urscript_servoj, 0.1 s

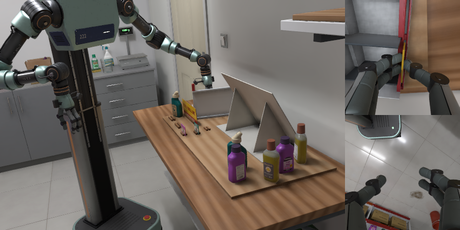R joints -36 38 139 29 -96 27, 233 -299 215, 0 0 -100, 100 0 0, 57, tips 0 -37 145, 12 36 146, -12 36 146. L joints -12 50 72 56 -61 -63, 348 581 86, 10 0 -100, -67 74 -6, 0, tips 0 9 145, 12 -7 147, -12 -7 146. Torso joints 917. Base. Camera 1371 -968 667, -61 71 -34, 78 62 -10
servoj([-0.6316, 0.6557, 2.4303, 0.5131, -1.6670, 0.4789]) # right
rq_move(141) # right
set_thumb([0.000, -0.037, 0.145]) # right
set_index([0.012, 0.036, 0.146]) # right
set_middle([-0.012, 0.036, 0.146]) # right
servoj([-0.2089, 0.8730, 1.2580, 0.9746, -1.0723, -1.1006]) # left
rq_move(255) # left
set_thumb([0.000, 0.009, 0.145]) # left
set_index([0.012, -0.007, 0.147]) # left
set_middle([-0.012, -0.007, 0.146]) # left
set_torso([0.917])
set_base([0.000, 0.000, 0.0000])

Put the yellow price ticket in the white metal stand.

rq_move(140) # right
set_thumb([0.000, -0.038, 0.145]) # right
set_index([0.012, 0.037, 0.146]) # right
set_middle([-0.012, 0.037, 0.146]) # right
servoj([-0.2004, 0.8590, 1.2488, 0.9562, -1.0722, -1.0994]) # left
rq_move(254) # left
set_thumb([0.000, 0.002, 0.142]) # left
set_index([0.012, -0.001, 0.144]) # left
set_middle([-0.012, -0.001, 0.144]) # left
set_base([0.000, 0.000, 0.0002])
